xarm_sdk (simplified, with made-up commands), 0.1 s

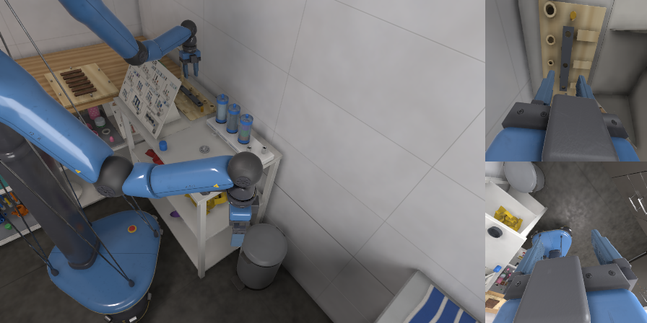R 591 -300 267, 0 0 -100, 0 -100 0, 94. L 388 631 166, 3 -6 -100, -86 -52 1, 44. Base. Camera 523 -698 931, 10 69 -72, 99 -4 11
right.set_servo_cartesian([590.9, -299.7, 266.6, -180.0, 0.0, 0.0])
right.set_gripper_position(850)
left.set_servo_cartesian([388.3, 631.2, 166.0, 179.7, -4.0, -58.9])
left.set_gripper_position(400)
base.move(0.0, 0.0, 0.0)

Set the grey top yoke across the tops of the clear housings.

right.set_servo_cartesian([591.1, -299.9, 266.5, -180.0, 0.0, 0.0])
left.set_servo_cartesian([379.3, 643.2, 116.7, 180.2, -4.0, -54.5])
base.move(0.1, -0.1, 0.0)
